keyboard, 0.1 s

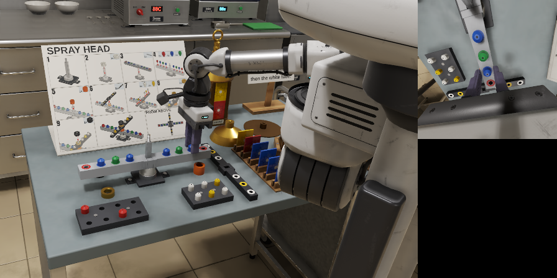R 2 512 942, -1 100 -1, -44 0 90, 26. Base. Camera 590, 4 46 89, 100 -9 0

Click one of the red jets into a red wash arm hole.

> a1 r2
